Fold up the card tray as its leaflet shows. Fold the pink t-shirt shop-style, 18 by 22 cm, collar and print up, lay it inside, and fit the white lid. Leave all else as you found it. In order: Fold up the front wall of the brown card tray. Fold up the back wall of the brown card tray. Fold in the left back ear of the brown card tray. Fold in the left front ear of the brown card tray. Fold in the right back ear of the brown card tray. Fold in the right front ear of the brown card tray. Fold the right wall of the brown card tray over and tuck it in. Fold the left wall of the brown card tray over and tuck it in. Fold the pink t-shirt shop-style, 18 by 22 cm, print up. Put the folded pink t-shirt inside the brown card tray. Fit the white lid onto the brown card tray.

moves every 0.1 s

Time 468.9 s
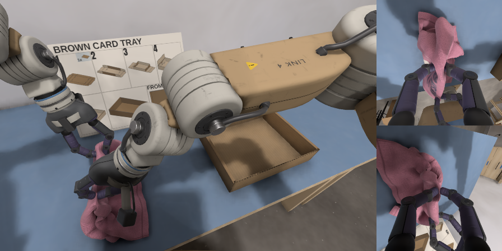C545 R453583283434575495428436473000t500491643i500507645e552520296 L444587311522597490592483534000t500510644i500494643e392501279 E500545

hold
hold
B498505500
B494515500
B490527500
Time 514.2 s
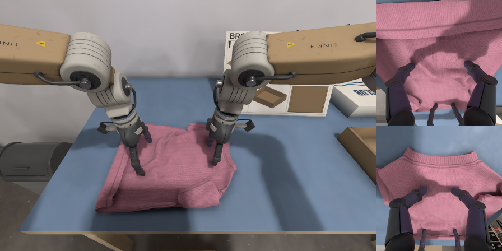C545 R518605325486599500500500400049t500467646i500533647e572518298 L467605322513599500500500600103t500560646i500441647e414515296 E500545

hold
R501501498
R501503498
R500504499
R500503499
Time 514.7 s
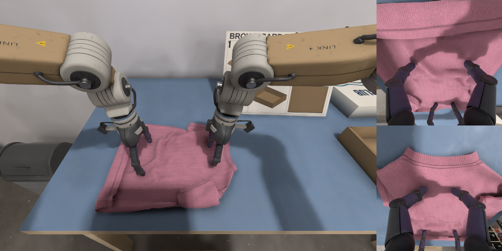C545 R518606325486599500500500400049t500467646i500533646e572519298 L467605322513599500500500600103t500560646i500441647e414515296 E500545

hold
hold
R500502499
hold
R500501498
Rt500499501i500500501
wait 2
Ri500501501 L500499499
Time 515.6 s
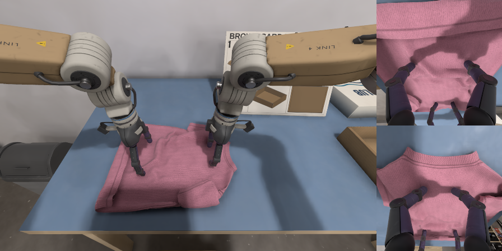C545 R518606325486599500500500400049t500467646i500533647e572519298 L467605322513599500500500600103t500560646i500441647e414515296 E500545

R501501499 L500500499
L500501499
Rt500499500 L501501499
R500501498 L500500499
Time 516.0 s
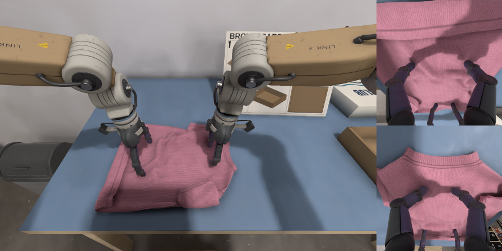C545 R518606325486599500500500400049t500467646i500533647e572519298 L467606322513599500500500600103t500560646i500441647e414516296 E500545

Rt500498500 L498499499
L494499499
L490499499
L488500498
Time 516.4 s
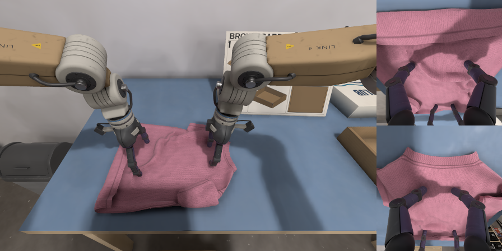C545 R518606325486599499500499400050t500466646i500533647e572519298 L464606322514599500500500600103t500560646i500441647e412516296 E500545

L487500498
L487500499
L486500499
Ri500502500 L486500498
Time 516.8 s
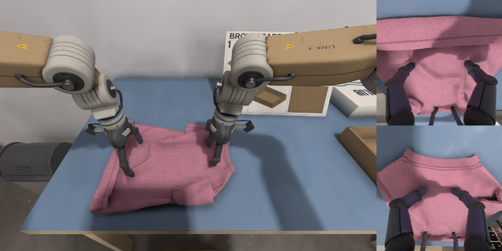C545 R518606325486599499500499400050t500466646i500533647e572519298 L458606322514599500500501600104t500561646i500440646e407516295 E500545

L487500498
Rt500500501 L487501498
Rt500500501 L486501499
Rt500499500 L485501499
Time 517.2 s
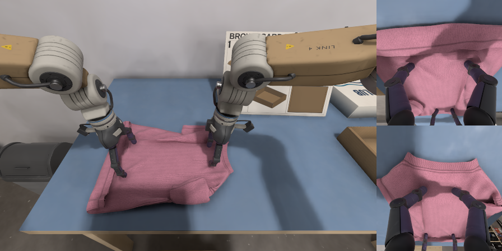C545 R517606325486599500500500400050t500466647i500534647e572519298 L452607322514599499500501600104t500561646i500440646e402516293 E500545

Rt500500499 L486501498
L486501498
R502502499 L485501498
Ri500500501 L485501498
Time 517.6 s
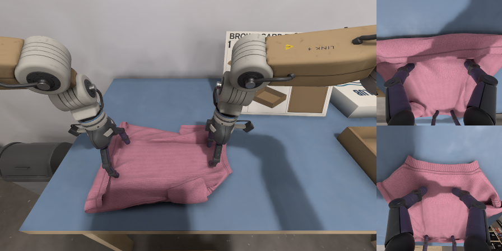C545 R517606325486599500500500400050t500467645i500534646e572519298 L447607322514599499500501600105t500561646i500439646e398516291 E500545

Rt500499501i500499500 L485501499t500499500
L485501499i500501501
L485502498
L485502498
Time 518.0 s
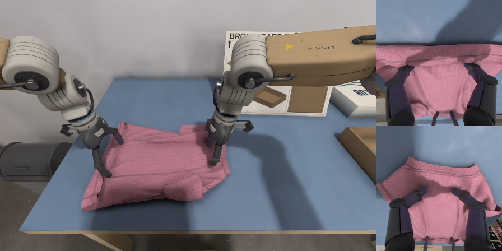C545 R517606325485599500500500400049t500467646i500533646e572519299 L442607322514599499499501600103t500560646i500440647e394517289 E500545

L484502498
L484502498501501501500
L484502498
R503502498500500499500 L484502498
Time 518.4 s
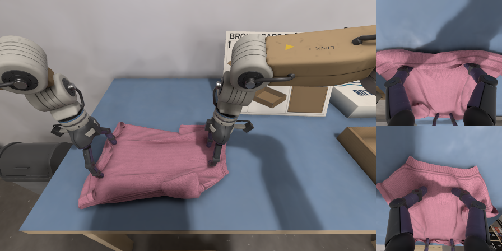C545 R517606325485599500500500400049t500467646i500533646e572519299 L436606322515599499499501600104t500560646i500439647e390517287 E500545

L485502498
L485502498t500501500
Ri500500501 L485501498
Rt500498501 L485501498i500502500
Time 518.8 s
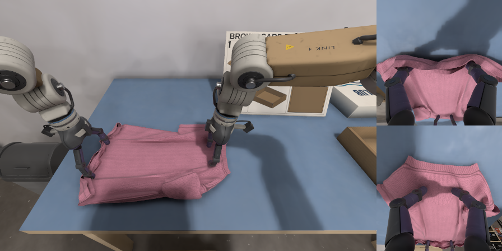C545 R517606325486599500500500400049t500467646i500533646e572519299 L430607322514599499500501600105t500561646i500439647e387517284 E500545

L486501499i500503500
Rt500498500 L486501499
R503502499 L486501499
L489501498t500499501i500502501
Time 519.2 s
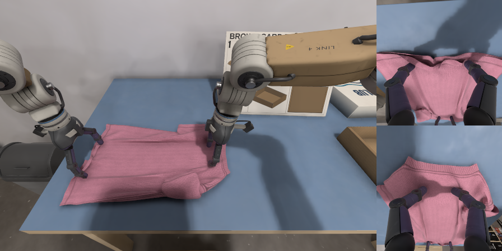C545 R517606325486599500500500400050t500466646i500533647e572519299 L425607322515599500500500600104t500561646i500440646e383518282 E500545

Rt500499500
L497502499
L498502499t500499500i500501501
hold
R503500499 L499499499
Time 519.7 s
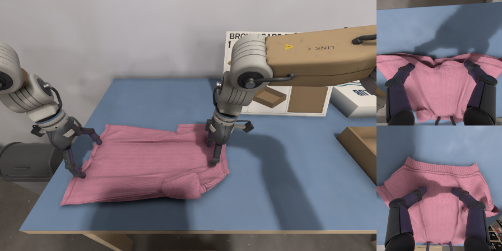C545 R517606325486599500500500400050t500466646i500533647e572519299 L424606322514599500500500600103t500561646i500441647e383518281 E500545

R502497499 L500494499
R501494499 L503489500t500497501i500504501
R500490498t500501500 L505484501t500491501i500512501
R500487499i500499499 L504484502t500482501i500526500
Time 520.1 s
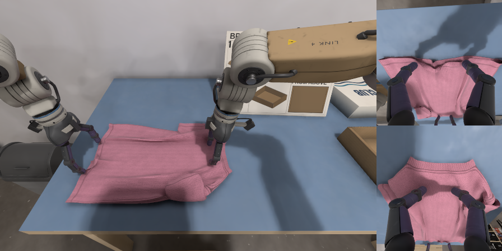C545 R517603325486599500500500400050t500466646i500533647e572518298 L425602322514599500500500600088t500554647i500449648e383516281 E500545

R500486500t500502500 L502486503t500500499i500499499
R499487501500500501500t500502500i500496499 L501489504t500503499i500493499
R499488502500500502500t500506499i500491499 L501490504
R500487504500500502500t500503500i500496500 L501490504500500499500t500498499i500499499
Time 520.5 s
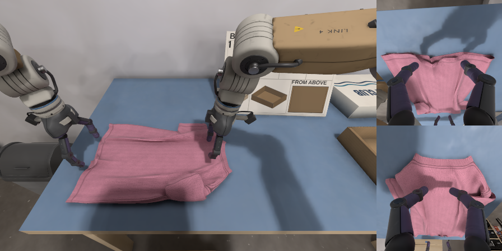C545 R517598326484599500500500400040t500470646i500527646e572515297 L425598324514599500500500600089t500553646i500448647e385513281 E500545

R500487504500500502500t500501500i500501500 L501490504
R499488503500500502500i500503501 L501490504t500496500i500503500
R500488503500500502500 L501490504t500496500i500503500
R500489505501500502500t500502500i500496500 L501490503500500499500t500488500i500516500
